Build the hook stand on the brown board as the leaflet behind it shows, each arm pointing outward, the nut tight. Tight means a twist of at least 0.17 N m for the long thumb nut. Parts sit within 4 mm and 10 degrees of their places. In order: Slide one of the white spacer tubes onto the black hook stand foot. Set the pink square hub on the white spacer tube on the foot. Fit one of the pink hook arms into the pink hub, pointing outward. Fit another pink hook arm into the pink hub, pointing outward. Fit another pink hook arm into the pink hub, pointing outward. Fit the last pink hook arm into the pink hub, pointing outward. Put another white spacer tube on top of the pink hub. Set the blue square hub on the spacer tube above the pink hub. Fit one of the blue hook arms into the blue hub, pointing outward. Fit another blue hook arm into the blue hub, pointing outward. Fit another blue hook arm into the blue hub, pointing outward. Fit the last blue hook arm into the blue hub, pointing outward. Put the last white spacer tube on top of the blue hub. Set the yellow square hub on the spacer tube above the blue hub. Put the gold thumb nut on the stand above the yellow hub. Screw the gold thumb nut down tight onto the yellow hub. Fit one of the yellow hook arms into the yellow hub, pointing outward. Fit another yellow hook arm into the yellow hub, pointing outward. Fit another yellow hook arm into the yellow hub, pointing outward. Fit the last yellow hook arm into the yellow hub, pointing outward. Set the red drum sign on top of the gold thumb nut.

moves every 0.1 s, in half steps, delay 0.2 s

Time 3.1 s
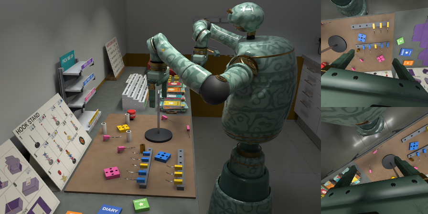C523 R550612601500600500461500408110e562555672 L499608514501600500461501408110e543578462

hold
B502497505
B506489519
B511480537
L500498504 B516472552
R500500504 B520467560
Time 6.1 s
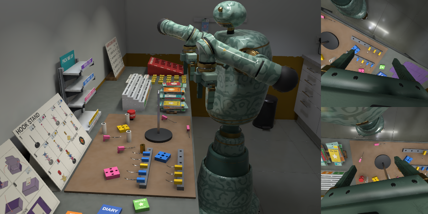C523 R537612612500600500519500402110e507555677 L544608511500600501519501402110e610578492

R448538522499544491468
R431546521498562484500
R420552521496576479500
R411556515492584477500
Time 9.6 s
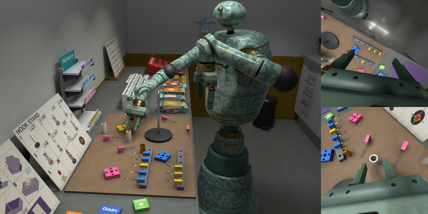C523 R461677583473571435408500539045e513624679 L544608511500600501519500402110e610578492

R497508492
hold
R500500500
R500500500
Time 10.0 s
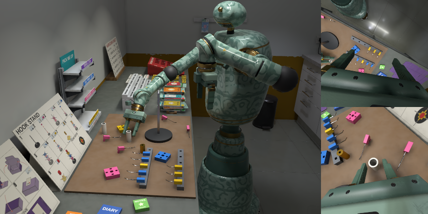C523 R459681579472571435408500539045e515624672 L544608511500600501519500402110e610578492

hold
hold
R502498501500500500460 L502500501500500500460
R499498502500500500460 L502498501500500500460
R499500502500500500463 L500498500500500500477
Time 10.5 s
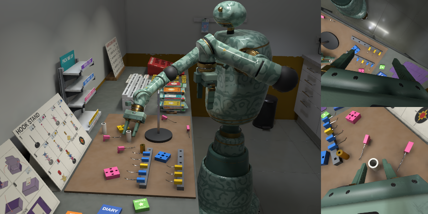C523 R459681579472571435408500539045e515624672 L544608511500600501519501402110e610578492

hold
R500498500 L500502500500502500500
R500496500 L496510500501510498500
R502490501 L487520499500520494500
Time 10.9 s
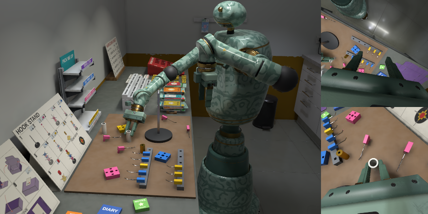C523 R459681579472571435408500539024e515624672 L544608511500600501519501402067e610578492

R502482501 L474538496500538489500
R499472502 L460554492499556487500
R500462504 L444568490496572483500
R502452510502498501500 L429574488493584480500
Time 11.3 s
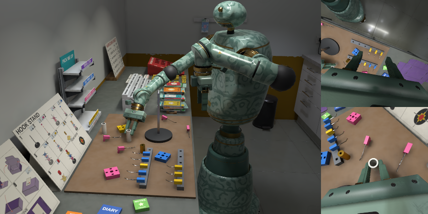C523 R459679579472571435408500539024e514623673 L540613511505600501503501400067e606576492

R511446526503496499500 L418576488489588480500
R519436543503494497500e481480561 L409574489485588483500
R534426559503490497500 L405570489485588485500
R545418568505486498500 L398568490481588488500
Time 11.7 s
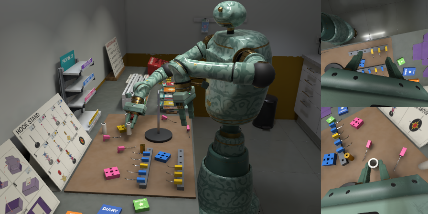C523 R460669582473572436408499538024e511619679 L526629508517598490446501416067e587574494

R556410569503484497500 L395566493478588491500
R564404565503484499500 L392564494476590495500e430546538
R569402559501484498500 L391562496477590499500e447548534
R572398551501484498500 L390562498475590503500e461550532
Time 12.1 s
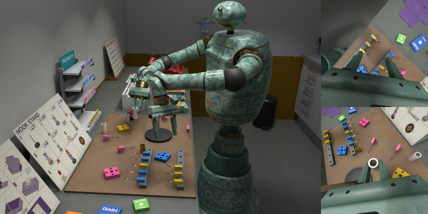C523 R469651596479574436405499530024e508612698 L504645506513593467406501466067e565582502

R575396544498484499500 L393562501475590507500
R575400538496482498500 L398562506478590512500
R571410527496482498500 L406562509479590515500
R563422515496484498500 L413560512481588516500
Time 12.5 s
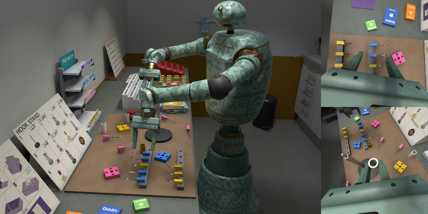C523 R484630607486573434402499520024e508602713 L480659506485586451405501532067e555592509

R547444506496486500500 L430556512484578517500
R530464500496490500500 L446548515489568517500
R516482498 L465532512495550513500
R506492500 L479518509498532510500
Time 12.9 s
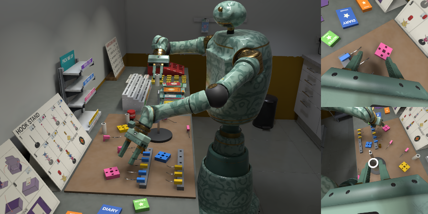C523 R497613611493571430400499509024e508595718 L462673508448576462442501581067e555602511

L490508502
L497502501499504502500
hold
R500500500
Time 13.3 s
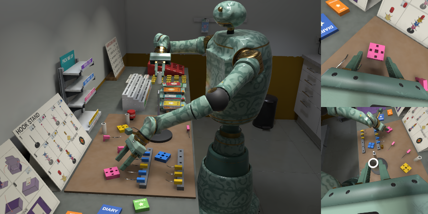C523 R499611611495571430400500507024e508594718 L457678510434571475464500593067e556605512

hold
hold
hold
R502500501
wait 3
R499500491 L496504500502500501500
R499500480 L487514501
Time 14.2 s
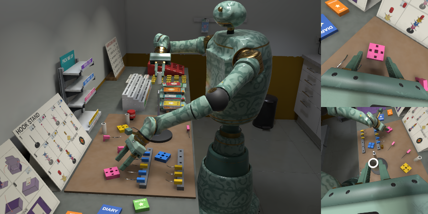C523 R499611611495571429400500507024e508594718 L456678510434571475465500594067e556605512

R499500467 L478526500502500501500
R498500458 L473532497
R498500452 L472528495
R499500450 L476520495
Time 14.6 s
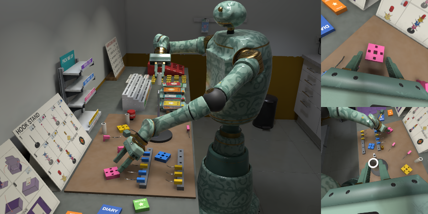C523 R499612607495571430400500507024e507594714 L454682510434571476464499593067e553607515

R499502456 L487514495
R499506465 L493508495
R499512480
R501516492
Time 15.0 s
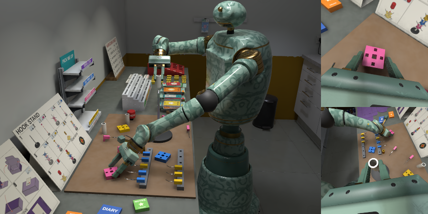C523 R498612597495571430400500507024e504594704 L449687508434571476464499593067e548611523

R503520499
R502522501
R499520502
R500516500
